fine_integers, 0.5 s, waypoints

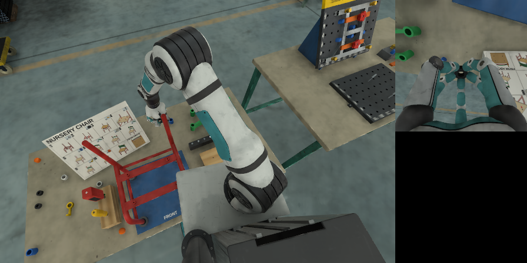R 535 276 188, 1 0 -100, 51 86 1, 23, tips 0 -20 144, 18 -6 144, 11 15 144, -12 16 144, -18 -7 144. Base. Head -12 62. Camera 6 175 989, 46 -10 -88, -21 -98 0
53479,27624,18755,8214,30256,76,2288,0,-1978,14367,1794,-632,14373,1128,1540,14382,-1151,1568,14368,-1835,-664,14415,0,0,0,-2104,10817

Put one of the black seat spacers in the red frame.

36331,33375,26875,12253,28987,60,829,0,-1606,14180,835,-317,13879,580,846,13889,-653,971,14027,-844,-192,13893,-9,6,2,-2084,10816
